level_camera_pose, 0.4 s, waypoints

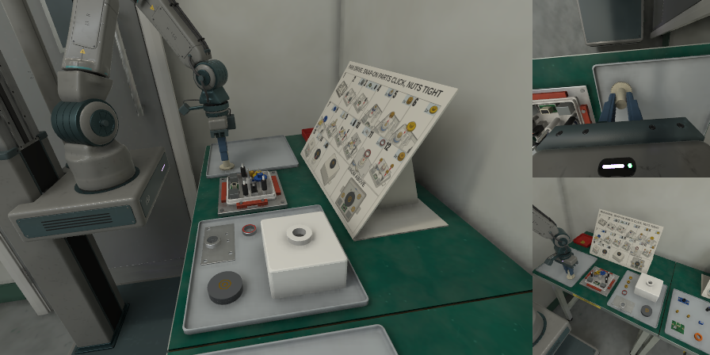R -152 327 784, 1 100 0, -12 0 99, 18. Base. Camera 376, -4 47 88, 100 9 0
R462582446501600500488500599018 B500500500

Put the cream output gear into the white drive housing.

R465567441501600500488500599000
